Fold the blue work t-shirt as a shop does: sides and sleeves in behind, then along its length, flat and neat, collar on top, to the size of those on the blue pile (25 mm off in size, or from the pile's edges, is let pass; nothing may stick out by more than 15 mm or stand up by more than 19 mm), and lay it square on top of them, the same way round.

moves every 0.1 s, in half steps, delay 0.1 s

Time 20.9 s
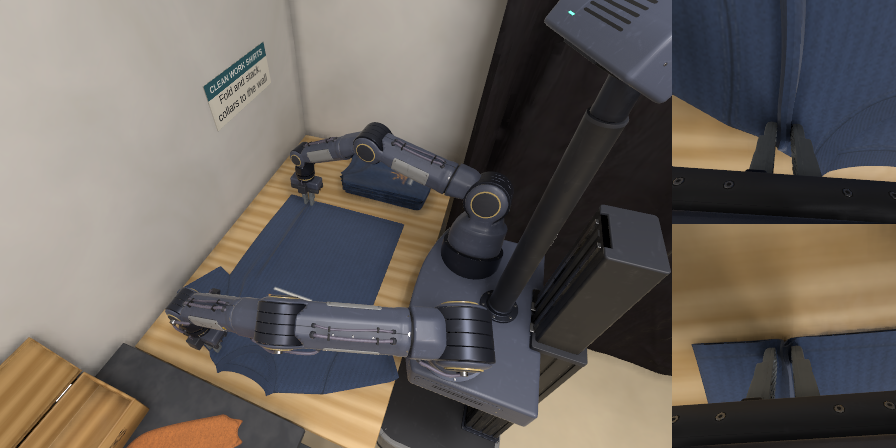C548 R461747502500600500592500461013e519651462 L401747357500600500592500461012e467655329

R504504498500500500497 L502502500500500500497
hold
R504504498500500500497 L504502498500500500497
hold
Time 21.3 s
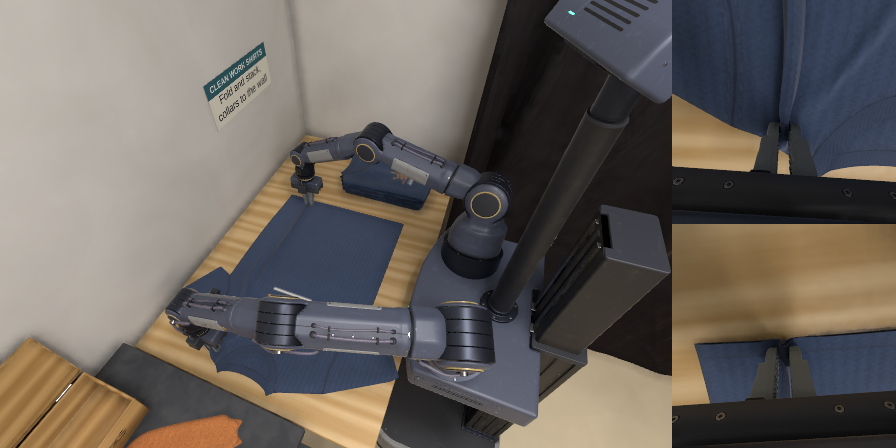C548 R461747502500600501592501461011e519651462 L401747357500600500592500461009e467655329

R502504500
hold
hold
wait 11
R502494500 L502490500500500502500
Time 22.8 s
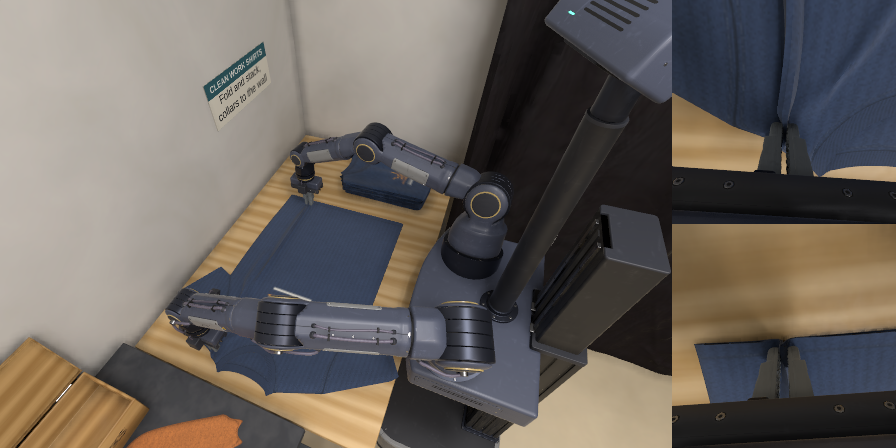C548 R461747502500600500592500461008e519651462 L401747357500600500592500461004e467655329

R502482500502500502500 L502478500500500504500
R502466500502500506500 L502466498502500506500
R502456500503500508495 L502458498504500506500
R502450500504500506500 L500452498504498506500
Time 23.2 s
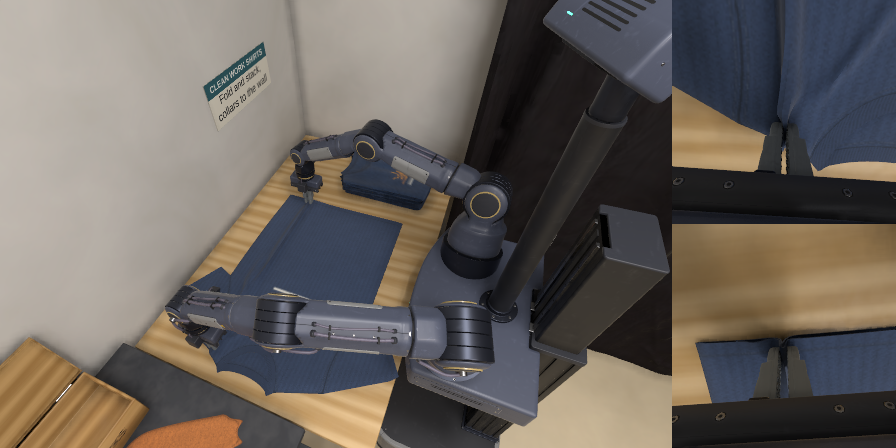C548 R461744502498600501592502461007e519647462 L401743358498600501592502461004e468651328

R502450502504500506500 L500448500504500506500
R500450502503500508500 L500448500503500508500e507464485
R502450502503500508500 L500450500503500508500e507468485
R500452500502500506500 L500454498504500506500e509472487
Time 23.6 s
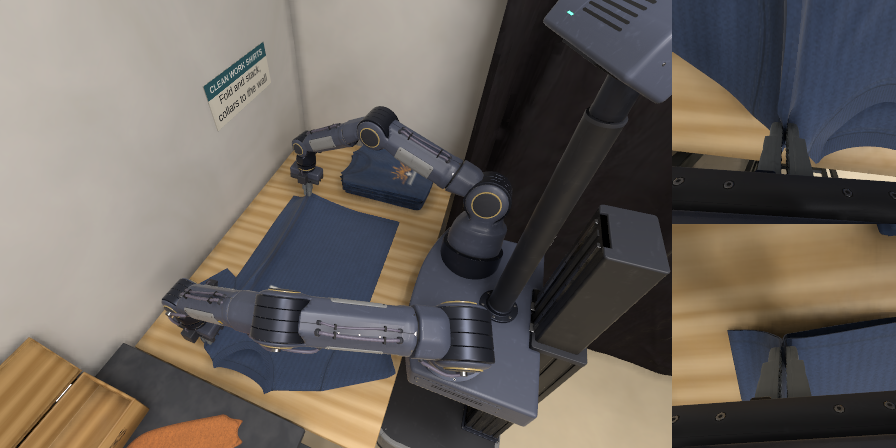C548 R461733502493600503592508462004e522637461 L400733357493600503592508462004e470642324

R500456500502500506500 L500456500504500506500e509474491
R500462500502500504500 L500460500502500506500e509476493
R502468500502500504500 L502468500502500504500
R502480500502500502500 L502480498
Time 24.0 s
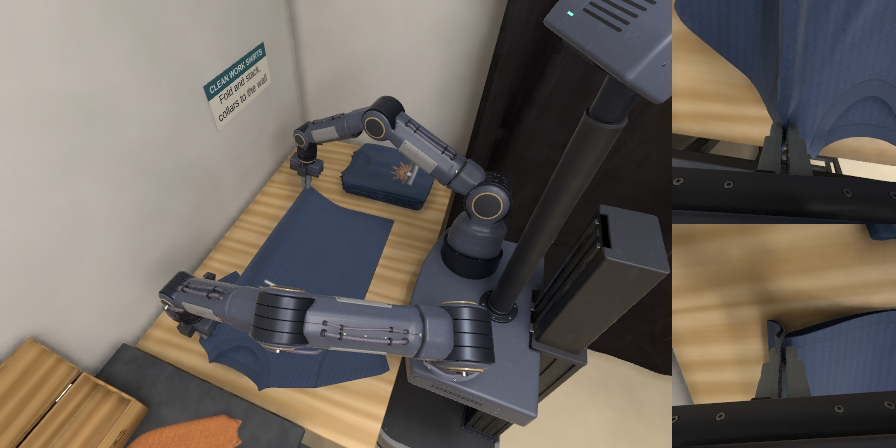C548 R460725502489599504592512462004e525630460 L400725357489599505592512462004e472635321

L502494498
hold
hold
hold
